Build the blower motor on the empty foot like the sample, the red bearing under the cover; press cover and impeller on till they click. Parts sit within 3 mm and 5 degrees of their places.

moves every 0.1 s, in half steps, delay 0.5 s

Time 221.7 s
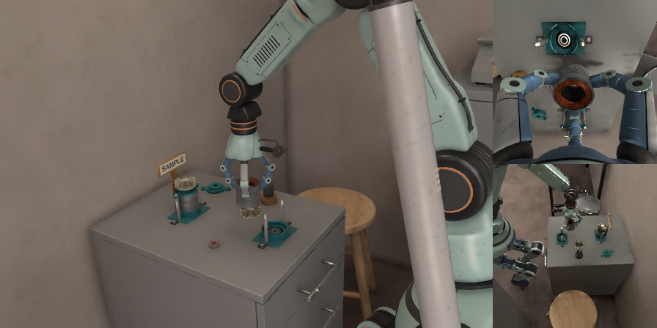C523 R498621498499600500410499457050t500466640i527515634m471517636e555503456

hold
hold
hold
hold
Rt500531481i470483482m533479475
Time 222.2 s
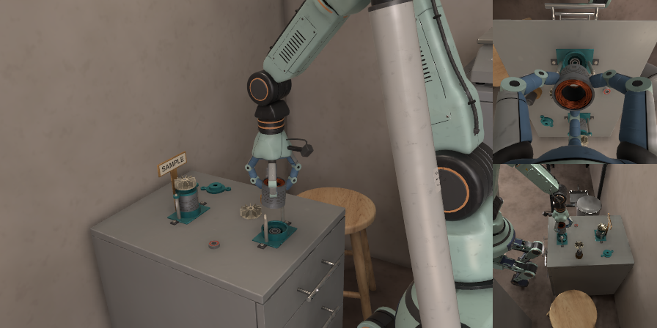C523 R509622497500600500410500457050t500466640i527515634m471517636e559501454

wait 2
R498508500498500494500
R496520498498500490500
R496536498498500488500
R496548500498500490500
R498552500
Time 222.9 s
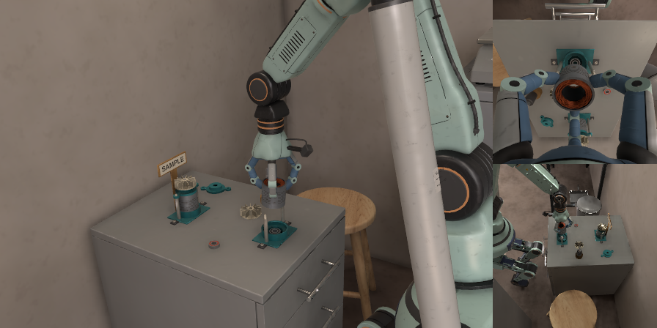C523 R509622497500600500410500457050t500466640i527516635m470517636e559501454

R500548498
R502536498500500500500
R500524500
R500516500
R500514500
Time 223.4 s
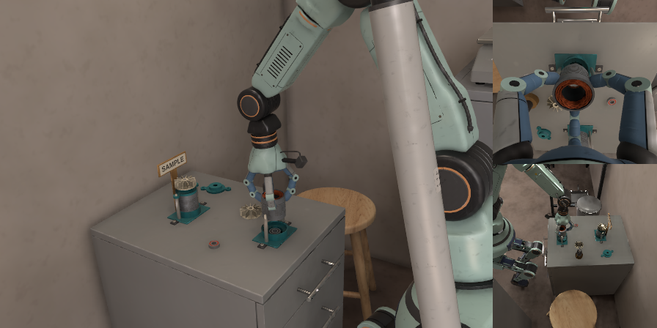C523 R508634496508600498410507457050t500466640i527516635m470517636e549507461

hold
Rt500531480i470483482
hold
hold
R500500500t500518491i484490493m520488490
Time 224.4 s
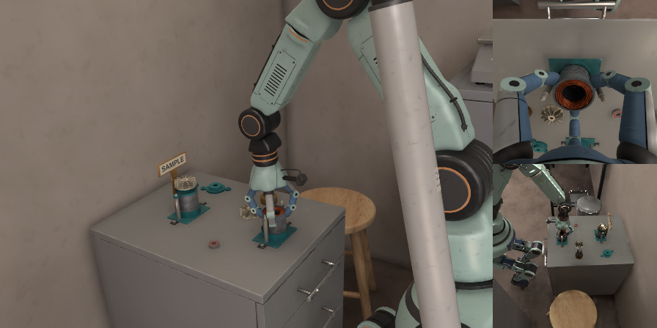C523 R508641496508600498410507457051t500466640i527516635m470517636e545510464

Rt500498499i504502503m498501502
R500496500
R500482500i501501500
R500464500t500500499i501501499m500500499
R500440502
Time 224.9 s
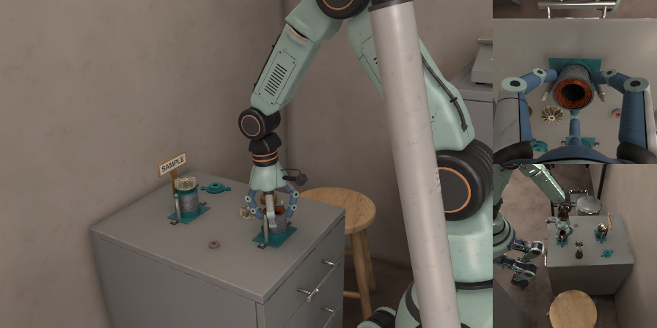C523 R508641496508600498410507457063t500460645i532519643m465520643e545510464

R500426512
R498436542500500502500
R495452572500502504500
R494474590500502504500
R494490596502502506500
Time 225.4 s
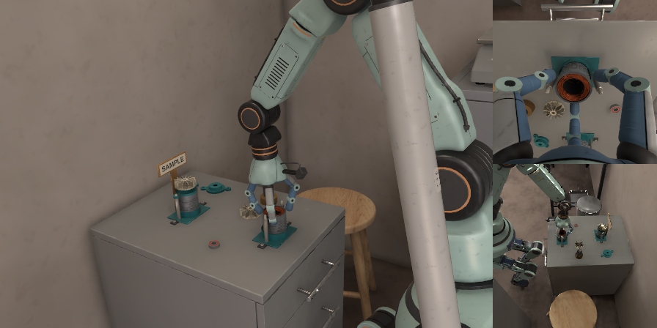C523 R508633496508600498410507457065t500459643i535521643m464520643e550507461

R494496598
R496498596502500504500
R496500592504500506500
R497498578504502506500
R496498558
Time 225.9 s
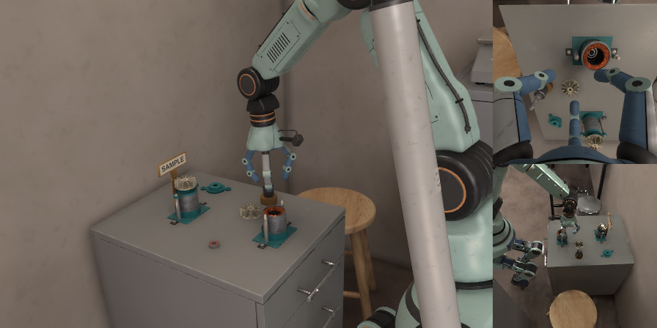C523 R507622516504600498409503458066t500459643i535521643m464520643e551507465

R496500538502500502500
R499500518
hold
hold
hold
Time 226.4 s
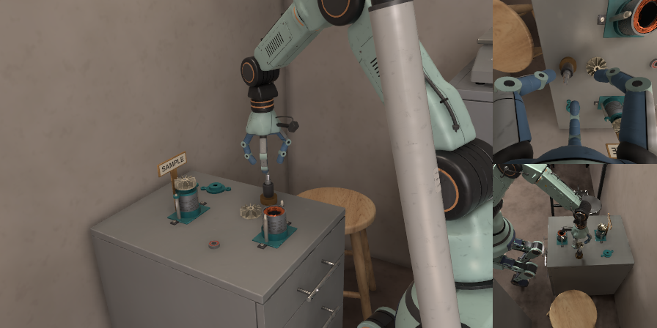C523 R506621538501600500409500459066t500459643i535521643m464520643e548515476

hold
R502518502t500505496i490494490m511494490
R506538502t500511491
R504552502t500512490i491494492m509495492
R502554500i493495497m507496497
R500544500
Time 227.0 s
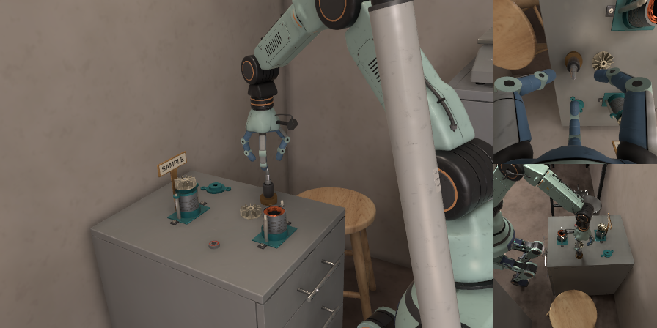C523 R506621540500600500409500459064t500460643i534520642m465520642e548516477

R500530500t500502500i496498500m505498500
R500514500t500505500i498499500
Rt500501499i495497498m505497498
Rt500505496i489494493m511493493
R500500500t500502499i497499498m503498498
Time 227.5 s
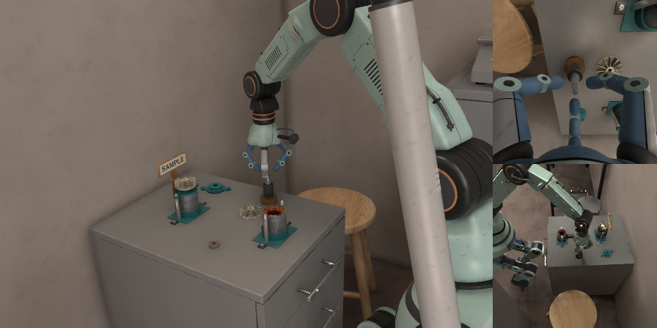C523 R507634541500600500409500459034t500473632i521512633m479512633e545520481

Rt500506498i495497497m505497497
Rt500500502i506504504m494504504
Rt500499502i506503504
hold
Rt500505501i497498501m503498501
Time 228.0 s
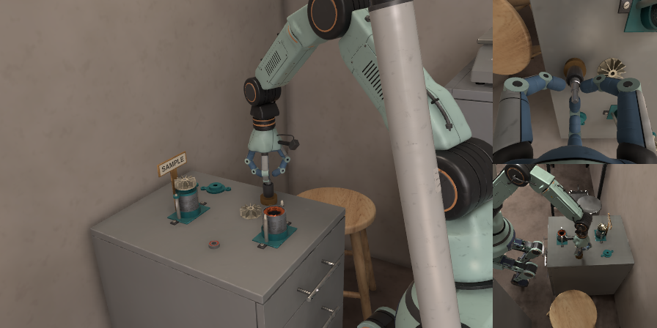C523 R507635541500600500409500459018t500478630i513507629m487507629e545521482

Rt500506500i496498500m504498500
Rt500506500i495498500m504497500
Rt500504500i496498500m504497500
Rt500504500i496497500m504497500
Rt500504500i496497500m504498500
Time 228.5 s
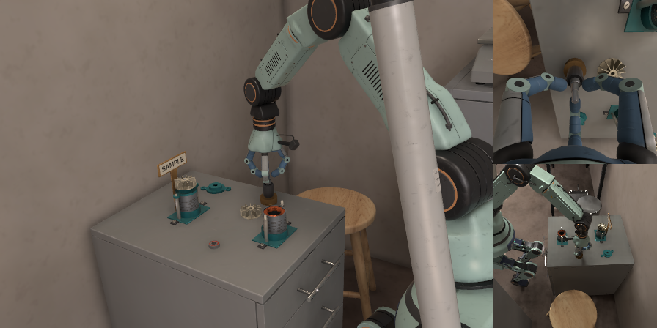C523 R507635541500600500409500459025t500479633i518510633m483510633e545521482

Rt500499500i500499500m505498500
Rm505498500
Rt500502499i497498498m502499499
Rt500506497i492496495m505497495
Rt500507496i490495494m506497494
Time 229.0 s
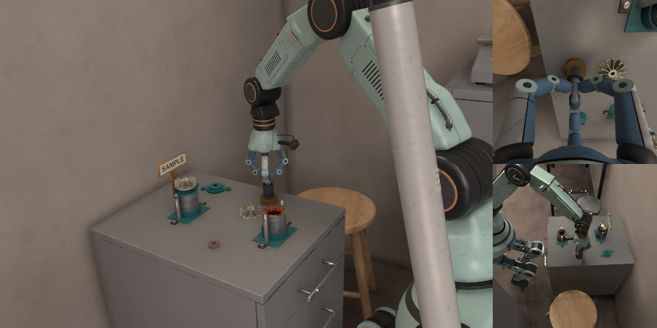C523 R507635541500600500409500459010t500487633i512507633m489506633e545521482

hold
hold
R500478500
R500456494
R501442466t500506497i492494494
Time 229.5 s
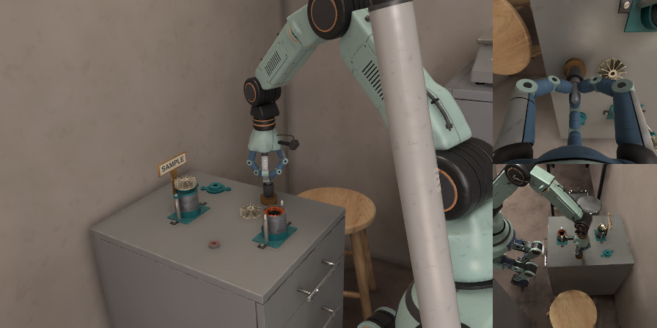C523 R507635541500600500409500459007t500487632i511507633m492505632e545521482

R503438436
R503442414500498500500t500507496i491494493m507496494
R504450404t500507495i489493492m508495494
R502454402t500508495i489493491m509495493
R502456400498498500500
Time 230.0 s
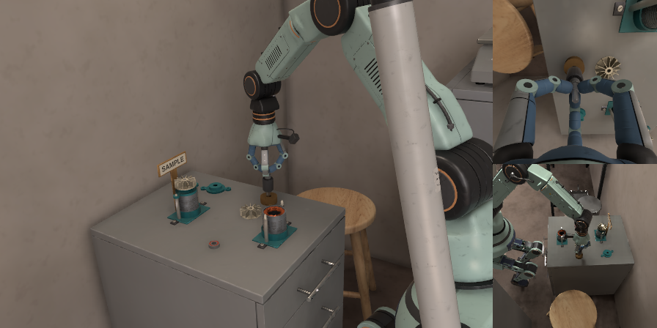C523 R507627538500600500409500459007t500488632i511507633m492505632e547516477

R504464402
R504480410
R503514436
R501542464
R499548484
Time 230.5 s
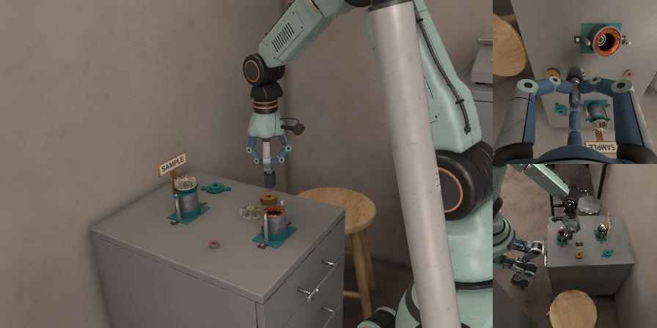C523 R507614512499600501409500458006t500488632i511507633m492505632e557503458

R498538494
R500520498
hold
Ri489492491m509496494
hold
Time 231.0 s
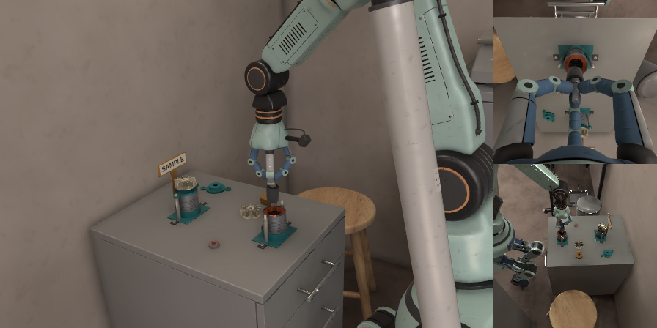C523 R508619497500600500409500458006t500488632i511507633m492505632e559501454

hold
hold
hold
R500506502498500498500
R500516502496500496500
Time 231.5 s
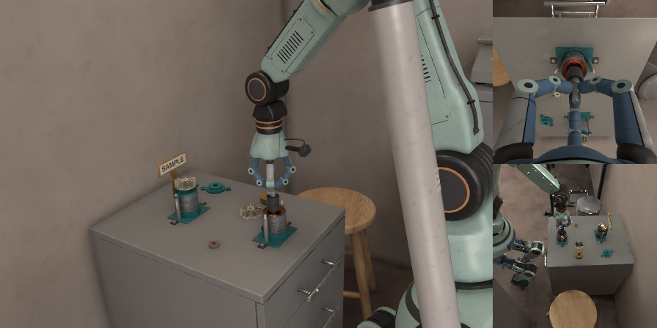C523 R508622497500600500409500457006t500488632i511507633m492505632e558501455

R500526502496500496500
R500532500
R500538500
R500540500
R500534500
R500522500
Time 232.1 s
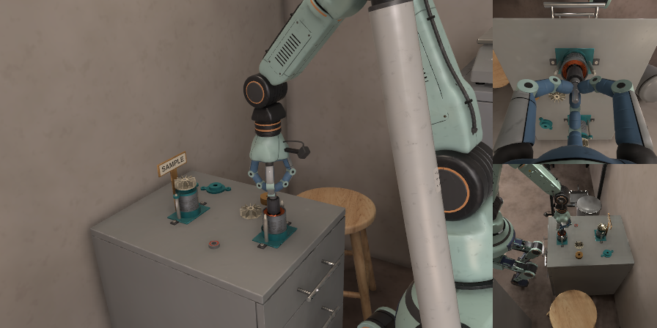C523 R508625497502600498410501457006t500488632i511507633m492505632e555503457

R502510500
hold
R500500500
hold
hold
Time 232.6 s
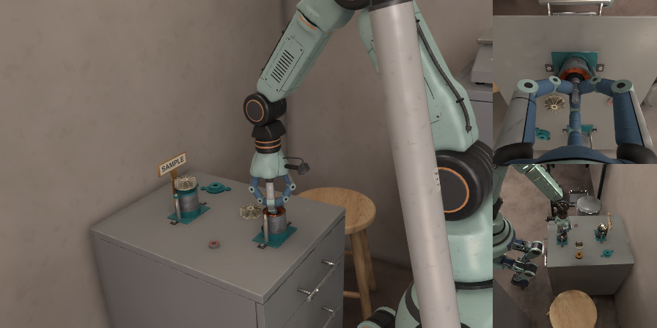C523 R508635497502600498410501457006t500488632i511507633m492505632e550507462

Rt500506496i491494494m507498496
Rt500502499i497498498m502499499
Rt500499500i501500500m499500500
Rt500497500i503501500m497501500
R500500500t500495500i504502500m496502500
Rt500491500i507504499m490506500
Rt500493500m492505500
Rt500497500i503501500m495503500
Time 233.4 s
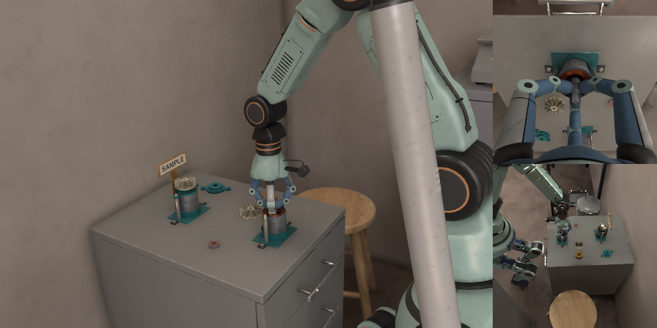C523 R508635497502600498410501457008t500487633i512507633m492505632e550507462

R500496500t500496500i504502500m495503500
R500482500t500494500i506503500m493504500
R498466500
R490446498
R476438493
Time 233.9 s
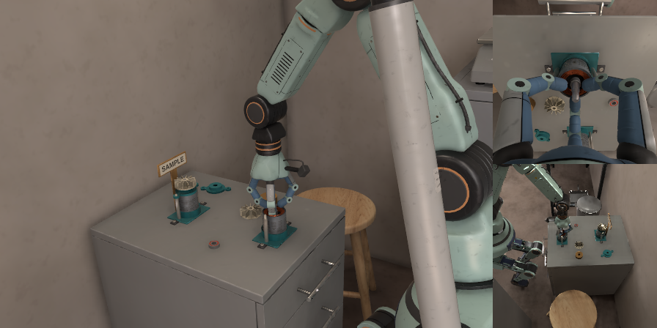C523 R508635497502600498410501457026t500478633i519511632m482510632e550507462

R449462486
R423494481502500500500
R411518478502502502500
R411530478
R413538480502500502500
